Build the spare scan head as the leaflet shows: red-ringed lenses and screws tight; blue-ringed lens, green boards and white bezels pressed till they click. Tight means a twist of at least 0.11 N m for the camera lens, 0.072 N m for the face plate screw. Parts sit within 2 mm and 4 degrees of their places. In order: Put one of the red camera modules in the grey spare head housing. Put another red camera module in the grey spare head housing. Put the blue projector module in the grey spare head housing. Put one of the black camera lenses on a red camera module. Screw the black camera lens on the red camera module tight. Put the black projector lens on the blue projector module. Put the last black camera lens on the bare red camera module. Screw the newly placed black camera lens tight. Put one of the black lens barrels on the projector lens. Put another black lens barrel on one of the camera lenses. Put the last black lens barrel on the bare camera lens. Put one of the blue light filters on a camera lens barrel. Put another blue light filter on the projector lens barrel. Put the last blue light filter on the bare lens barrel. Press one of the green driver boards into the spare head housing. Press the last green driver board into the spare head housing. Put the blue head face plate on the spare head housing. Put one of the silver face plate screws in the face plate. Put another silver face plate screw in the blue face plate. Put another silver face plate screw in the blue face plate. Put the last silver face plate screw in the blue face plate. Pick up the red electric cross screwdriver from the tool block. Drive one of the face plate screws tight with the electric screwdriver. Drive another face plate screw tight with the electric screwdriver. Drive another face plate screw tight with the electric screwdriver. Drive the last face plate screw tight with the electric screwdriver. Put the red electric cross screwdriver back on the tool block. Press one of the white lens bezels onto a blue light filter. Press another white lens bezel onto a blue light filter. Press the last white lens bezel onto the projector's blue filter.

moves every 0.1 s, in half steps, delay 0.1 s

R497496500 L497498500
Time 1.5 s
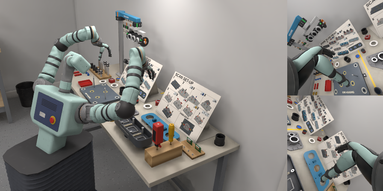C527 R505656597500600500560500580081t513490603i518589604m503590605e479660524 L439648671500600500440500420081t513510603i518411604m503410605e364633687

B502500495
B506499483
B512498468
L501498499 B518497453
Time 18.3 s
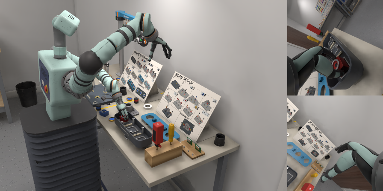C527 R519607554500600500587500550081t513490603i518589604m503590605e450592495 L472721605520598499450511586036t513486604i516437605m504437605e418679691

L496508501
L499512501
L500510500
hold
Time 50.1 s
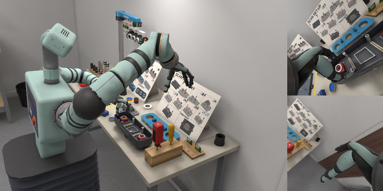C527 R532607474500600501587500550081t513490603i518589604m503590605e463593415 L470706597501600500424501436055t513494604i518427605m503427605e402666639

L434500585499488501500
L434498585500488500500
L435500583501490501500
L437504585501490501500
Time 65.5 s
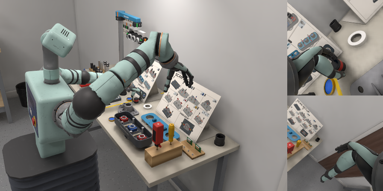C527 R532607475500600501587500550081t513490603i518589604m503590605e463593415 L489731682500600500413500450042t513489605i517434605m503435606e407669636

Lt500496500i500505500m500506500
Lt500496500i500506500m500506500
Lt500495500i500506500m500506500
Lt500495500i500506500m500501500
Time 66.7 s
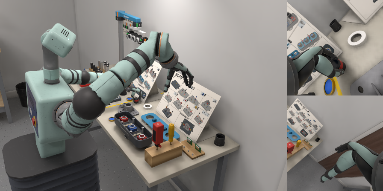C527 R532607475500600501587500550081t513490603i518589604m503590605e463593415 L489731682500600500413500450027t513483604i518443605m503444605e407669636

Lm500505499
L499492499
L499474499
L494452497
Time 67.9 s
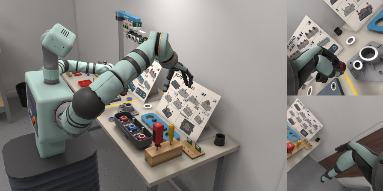C527 R531607475500600501587500550081t513490603i518589604m503590605e463593415 L465709669501600501413502450026t513482604i518444605m504444606e374654646

L448484469
L463488480
L479492489
hold
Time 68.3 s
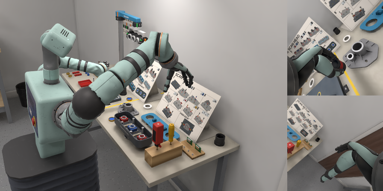C527 R531607475500600501587500550081t513490603i518589604m503590605e463593416 L455706663501600501413501450026t513482604i518444605m504444606e363646646

hold
hold
B499500500
B490500500
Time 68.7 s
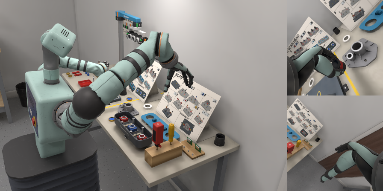C527 R532607475500600501587500550081t513490603i518589604m503590605e463593416 L455706663500600500413500450026t513482604i518444605m504444606e362645646

B477499501
B468499501
B469500500
B480500500
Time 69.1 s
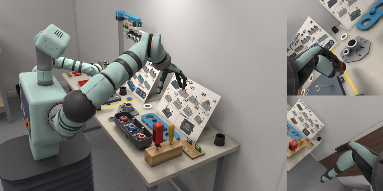C527 R523607470500600501587500550081t513490603i518589604m503590605e455593411 L445706657500600500413500450026t513482604i518444605m504444606e354644641

hold
hold
hold
hold
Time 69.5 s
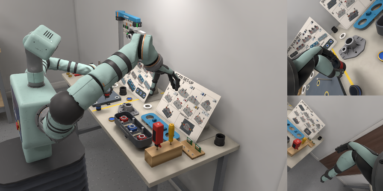C527 R520608468500600501587500550081t513490603i518589604m503590605e451592409 L443707656500600500413500450026t513482604i518444605m504444606e350646639

hold
hold
hold
hold
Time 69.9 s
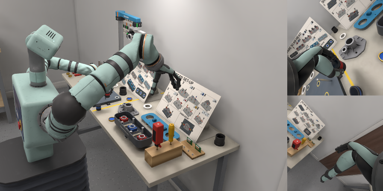C527 R519607467500600501587499550081t513490603i518589604m503590605e451593408 L442706655501600500413501450026t513482604i518444605m504444606e350645639

hold
hold
R499502499 L499502499
R494516497500500500500e503520500 L494516497500500500500e501522501
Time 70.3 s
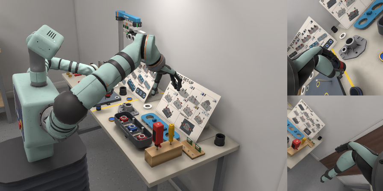C527 R520608468500600501587500550081t513490603i518589604m503590605e451593409 L443707656500600500413500450026t513482604i518444605m504444606e350645639

R496536498e506538503 L494534497e503540503
R501548499e507550502 L499548499e504548504
R503546500e506548500 L501546501e504544504
R500540500e501544501 L500540500e501536504
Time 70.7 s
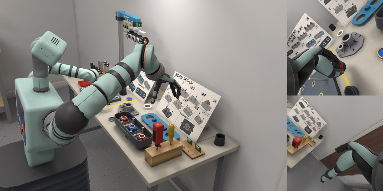C527 R520617468500600501587500550081t513490603i518589604m503590605e452600408 L442716656500600500413500450026t513482604i518444605m504444606e350653639

R493528495e497538506 L499526499e501528504
R489512494e494530508 L496510498e498518504
R490498492e495512507 L496496498
hold
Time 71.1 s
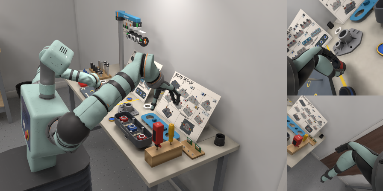C527 R520623468500600501587500550081t513490603i518589604m503590605e452609409 L442722656500600500413500450026t513482604i518444605m504444606e350659640

hold
R499502499500500500500
hold
L503492492500498500500
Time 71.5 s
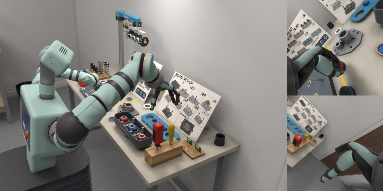C527 R520622468500600501587500550081t513490603i518589604m503590605e451609409 L442721656500600500413500450026t513482604i518444605m504444606e350659640

L512482475501494499500
L525472453501492499500
R497498497 L537460431500492500500
L545454418500492500500
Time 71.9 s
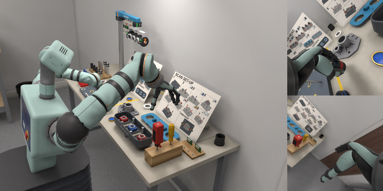C527 R520622468500600501587500550081t513490603i518589604m503590605e451609409 L447717648501600500416501446026t513482604i518444605m504444606e352660641

L548454416500492500500
L548458413499494501500
L548458413500494500500
L548460413500492500500
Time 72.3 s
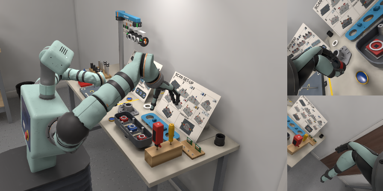C527 R520622468500600501587500550081t513490603i518589604m503590605e451609409 L458707629500600500419500441026t513482604i518444605m504444606e366665643

L549466412500492500500
L551470410500494500500
L548474410500494500500
L549478409500492500500
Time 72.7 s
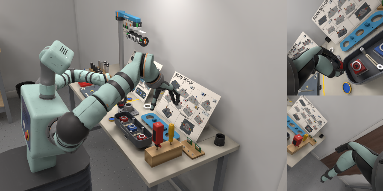C527 R520622468500600501587500550081t513490603i518589604m503590605e451609409 L470701610500600501423501437026t513482604i518444605m504444606e389667641

L549484409499492499500
L549488409499492499500
L549490409500492500500
L549492409500494500500e589486432
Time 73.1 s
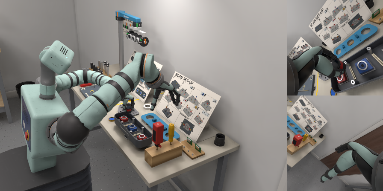C527 R520622468500600501587500550081t513490603i518589604m503590605e451609409 L482698590500600501427501432026t513482604i518444605m504444606e413664632

L549496409499494499500e581492426
L549502409499492499500e573494420
L548510410499492499500e566500415
R496496501 L542524421499492499500e552512420
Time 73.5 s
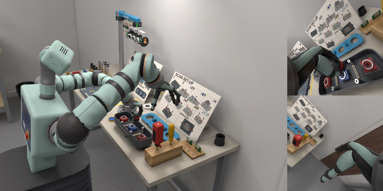C527 R520622467500600501587500550081t513490603i518589604m503590605e451609409 L494699569499600501431500428026t513482604i518444605m504444606e432660615

L531542442499492499500e534528434
L519548464497492497500e518536454
L506544486
L497530500
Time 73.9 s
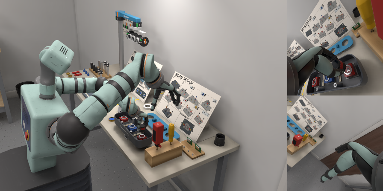C527 R520622467500600501587500550081t513490603i518589604m503590605e451609409 L501708557500600501436500423026t513482604i518444605m504444606e441664600

L496510501
hold
L497498500
hold
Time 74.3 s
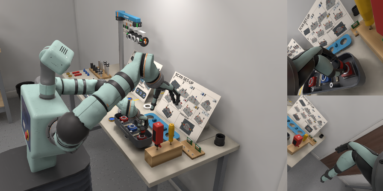C527 R520622468500600501587500550081t513490603i518589604m503590605e451609409 L501711557500600500436500424026t513482604i518444605m504444606e440667600

hold
L497496503
L496496504
hold
hold
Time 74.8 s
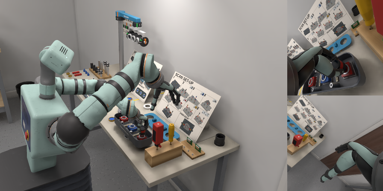C527 R520622468500600501587500550081t513490603i518589604m503590605e451609409 L501711558500600500436500424026t513482604i518444605m504444606e440667600

hold
Le500516494
Le495546488
Le489566483
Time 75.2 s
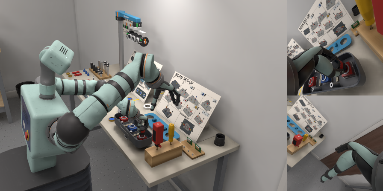C527 R520622467500600501587500550081t513490603i518589604m503590605e451609409 L501711558500600500436500424026t513482604i518444605m504444606e440669600

L497498500501500499500e487570474
L496498501e488558475
Le495530486
hold
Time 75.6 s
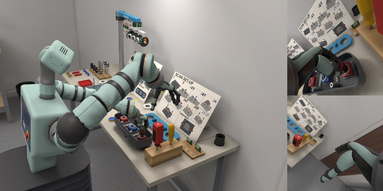C527 R520622467500600501587500550081t513490603i518589604m503590605e451609409 L501711558500600500436500424026t513482604i518444605m504444606e437682596

hold
L497498500
L496504498506500500500t502483496i499511496
L496510496508500500500e506490495
L497512497e506486500
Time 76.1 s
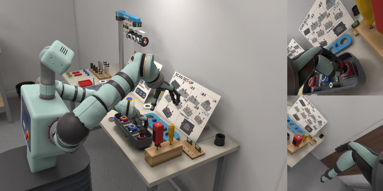C527 R520622468500600501587500550081t513490603i518589604m503590605e451609409 L501712558500600502435502424026t513482604i518444605m504444606e437684595

L497508500e503490503
L496504501e501496501
hold
hold
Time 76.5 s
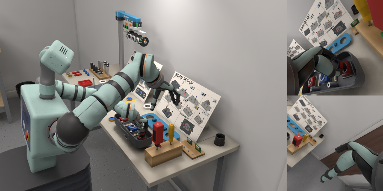C527 R520622468500600501587500550081t513490603i518589604m503590605e451609409 L501714557500600504436504424026t514483604i518444605m504444605e438681595

hold
L497502500496534501500
L496502501491570502500
L494502500494588503500
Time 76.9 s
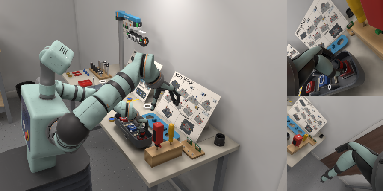C527 R520622467500600501587500550081t513490603i518589604m503590605e451609409 L501714557500600502423501436026t514483604i518444605m504444605e437682598

L496504498497594500500t499482496i499511497
L496504498497598500500
L493502498499600501500
L493502501500598500500
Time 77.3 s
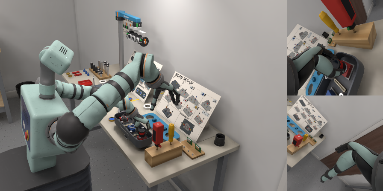C527 R520622468500600501587500550081t513490603i518589604m503590605e451609409 L500714557499600501400499503026t514482604i517443605m503444605e428684610

L494504503497598500500
L494504503497598500500
L494502503499598501500
L494502503499598501500
